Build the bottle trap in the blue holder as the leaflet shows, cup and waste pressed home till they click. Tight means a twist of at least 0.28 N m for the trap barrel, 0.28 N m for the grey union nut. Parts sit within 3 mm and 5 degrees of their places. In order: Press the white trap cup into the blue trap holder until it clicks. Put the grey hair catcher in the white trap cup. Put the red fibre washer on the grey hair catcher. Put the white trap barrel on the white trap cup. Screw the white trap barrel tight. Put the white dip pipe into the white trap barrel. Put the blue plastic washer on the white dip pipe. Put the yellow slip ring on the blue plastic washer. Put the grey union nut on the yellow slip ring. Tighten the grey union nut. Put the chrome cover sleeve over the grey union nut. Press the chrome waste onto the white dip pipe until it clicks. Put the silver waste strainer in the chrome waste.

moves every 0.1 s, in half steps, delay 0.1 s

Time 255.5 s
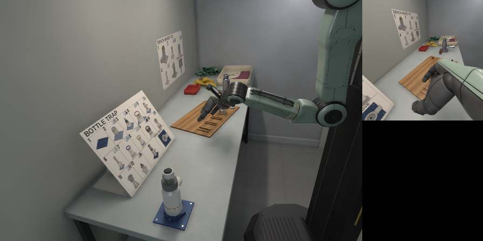C528 R515619491436575518528501596042t520514649i520598650m508552589r487549580e628599435

R557520585503534499500
R559522584503532499500
R560522582500530500500
R561522580500530500500
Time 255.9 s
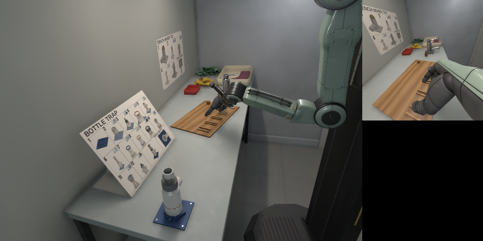C528 R529624510443575532550501587042t520514649i520598650m508552589r487549580e628599432

R561522580503530499500
R563524579503528499500
R564524577501526498500
R557524571501524498500
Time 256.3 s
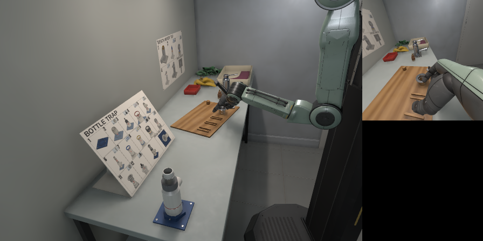C528 R543629528450575543567501575042t520514649i520598650m508552589r487549580e625599431

R550524562501520498500
R537522549501514498500
R524518537503508499500
R512516523
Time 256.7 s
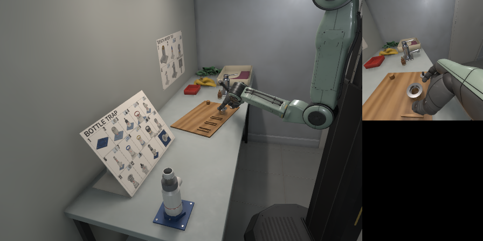C528 R553634541456576549575501566042t520514649i520598650m508552589r487549580e621600432

R503510511
R499504504
hold
R500500500
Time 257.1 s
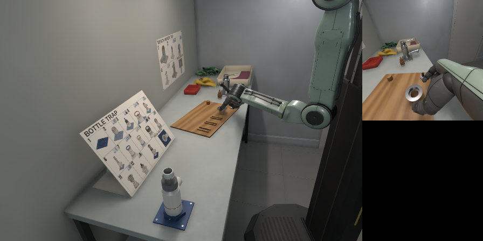C528 R554636543457575550576500565042t520514649i520598650m508552589r487549580e619600433

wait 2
R491512510
R481524519
R481530521
R486530517
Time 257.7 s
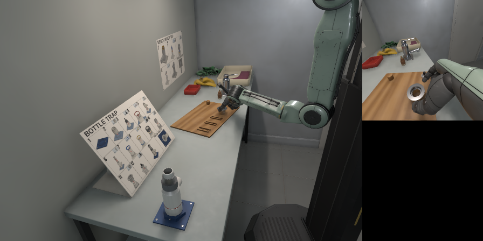C528 R552639546457575550576500565042t520514649i520598650m508552589r487549580e617600435

R491524508
R497518501
R500510500
R500504500
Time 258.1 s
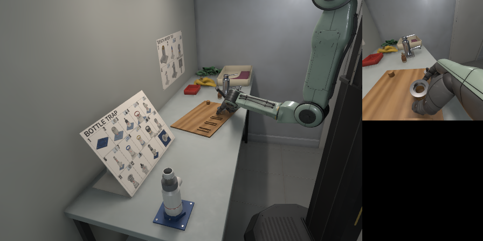C528 R550644548457575550576500565042t520514649i520598650m508552589r487549580e615600437

hold
hold
hold
R503500499t500505500i500496500
Rt500507500i500495500
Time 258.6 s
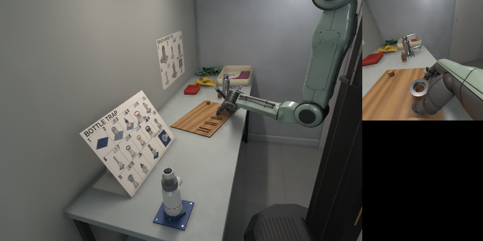C528 R550645548457575550576500565042t520514649i520598650m508552589r487549580e615600437

Ri500495500
Rt500504500i500495500
Rt500504500i500495500
Rt500504500i500495500
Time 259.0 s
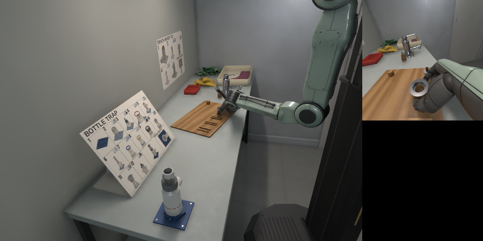C528 R550645548457575550576500565032t520521649i520592650m508552589r487549580e615600437

Rt500504500i500495500
Rt500504500i500495500
Rt500504500i500495500
Rt500505500i500495500
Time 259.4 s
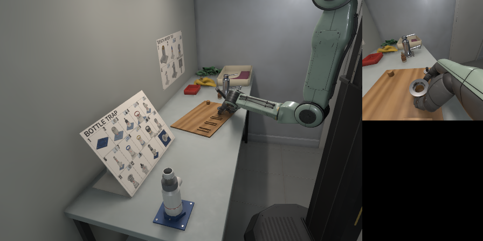C528 R550645548457575550576500565024t520526649i520586650m508552589r487549580e615600437

Rt500505500i500499500
Rt500506499i500494499r500500499
Rt501515496i502484496m500500497r500500497
Rt502524493i504475493m500500496r500500496
Rt502524493i504475492m500500496r500500496
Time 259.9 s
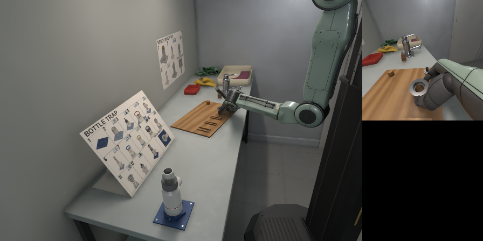C528 R550645548457575550576500565019t519530649i520583650m508552588r487549579e615600437

Rt502525493i504474492m500500496r500500497
R495486494m500500496r500500497
R489470488m500500496r500500497
R473460473500496500500t503525493m500500496r500501497
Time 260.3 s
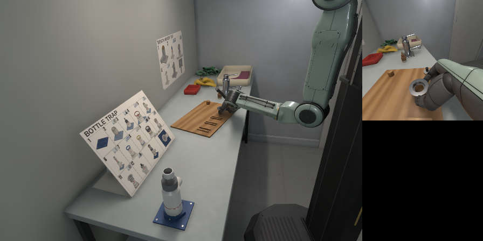C528 R550644547457575550576500565018t519530649i520582650m508553583r487549574e615600437

R456460453500490500500m500500496r500501497
R445462436500484500500
R437464428500480500500m500501497r500501497
R434466424499476502500
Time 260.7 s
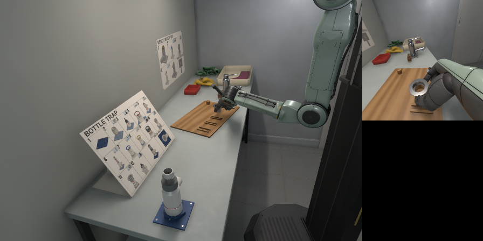C528 R541635538454575547571500570018t519530649i520582650m508553578r487550570e617600436

R434468423499474502500
R437470421499472502500r500501499
R439470420499472502500
R441470416499472502500
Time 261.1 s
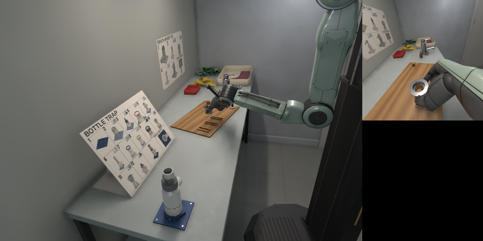C528 R526628520446575538557500582019t519530649i520582650m508554576r487551568e620600435

R441472416499470502500
R443472415499468502500
R446472414499468504500
R448474412499468504500
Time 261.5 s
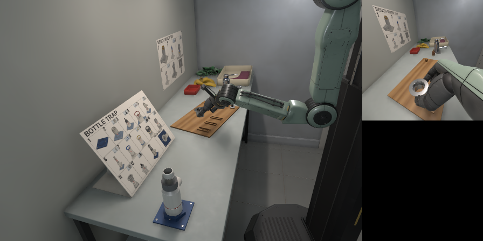C528 R513622501439575526539499592019t519530649i520582650m508554576r487551567e621600435

R451474411499468502500
R452474407499468502500
R454474408499466504500
R456474406499466504500
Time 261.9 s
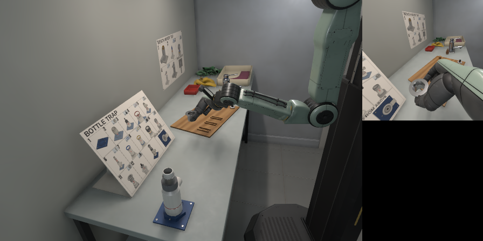C528 R502616480433574512517500599019t519530649i520582650m508554576r487551567e621600436

R459474405499466502500
R461474404499466502500
R464474403497468501500
R466474403497468501500
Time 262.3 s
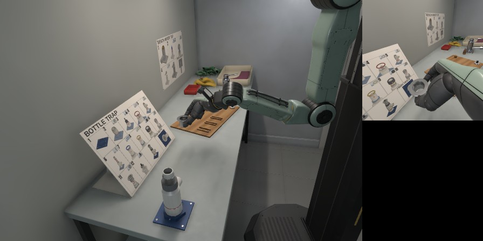C528 R493610459432573495492499600019t519530649i520582650m508554576r487551567e619600437

R468476402499468504500
R471476399499468504500
R476478398497468501500
R478478398497470501500
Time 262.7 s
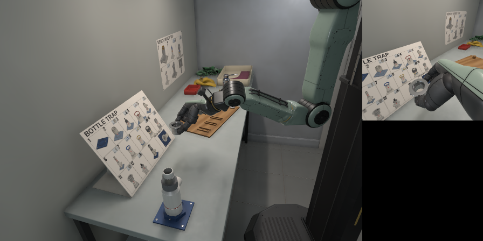C528 R486605436434572479470499595019t519530649i520582650m508554576r487552567e614600437

R480478397497470501500
R483480396497472501500
R485480396497474501500
R489482396497474501500
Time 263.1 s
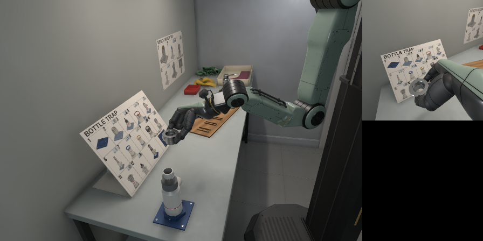C528 R482600413439571465450500587019t519530649i520582650m508554576r487552567e608600434

R491482394497474501500
R496486400497476501500
R499490411497480501500
R499496430500488500500
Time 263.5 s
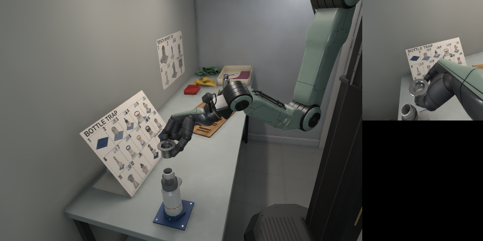C528 R481597390446571454435500576019t519530649i520582650m508554576r487552567e602599430

R501506452500494500500
R500510473
R501512492
R500508500
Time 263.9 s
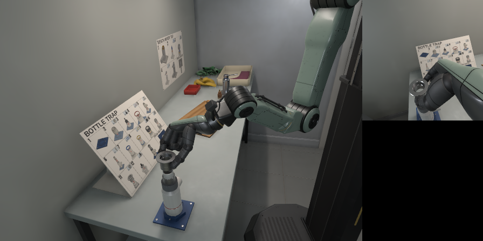C528 R481598378449571451431500572019t519530649i520582650m508554576r487552567e600598427

hold
hold
R500500500
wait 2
R500504500501500496500
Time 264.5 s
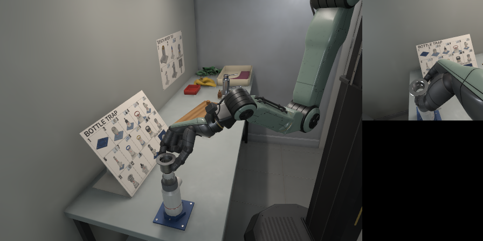C528 R481599378449570451431500572019t519530649i520582650m508554576r487551567e600598427

R500510500502500492500
R500510500
R500510500
R502510501
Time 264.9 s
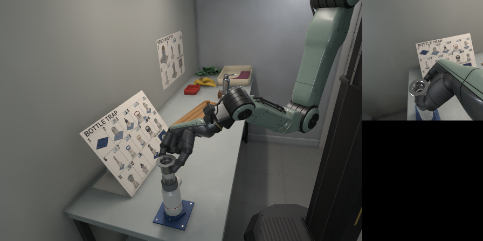C528 R481601378451572452431502572019t519530649i520582650m508554576r487552567e599598427

R502508501
hold
R500502500
hold
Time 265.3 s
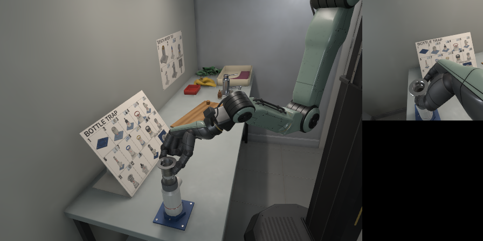C528 R481603378451573452431502572019t519530649i520582650m508554576r487552567e600598427

R500500500
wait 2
R500506500t505532489i505468489
R503514499t505534488i506466488
R503516499t505534488
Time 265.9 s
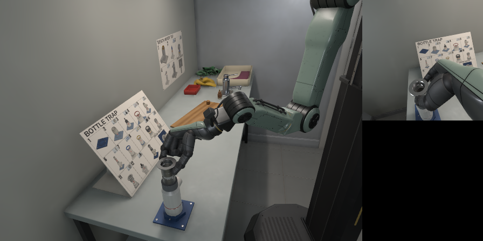C528 R481603378451572452431502572018t520530649i520582650m508554576r487552567e600598427

R501514498
R499518497
R497524497
R495528496
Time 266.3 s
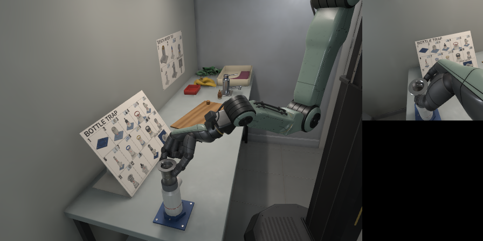C528 R481605378450572451431501572018t521531648i521582650m508554576r487552567e601598428

R495532494t501534488
R494532492
R492532491
hold
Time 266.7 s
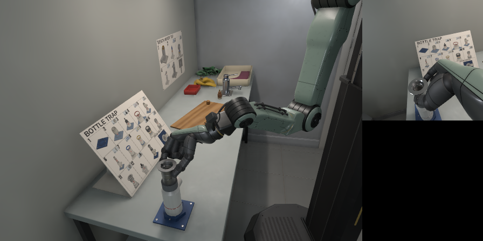C528 R481606378449571451431500572018t522531648i522583650m508554576r487552567e601598428

hold
R494526494
R495520494
R495514494
R497508497
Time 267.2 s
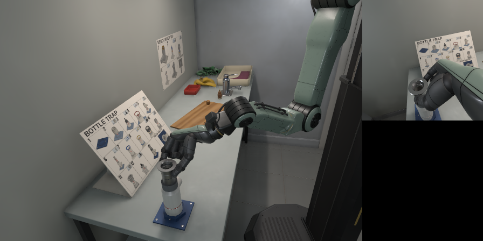C528 R481605378450571451431501572018t522531648i522582650m508554576r487552567e601599428

R501502498
R501498498
R502494501
R504490501
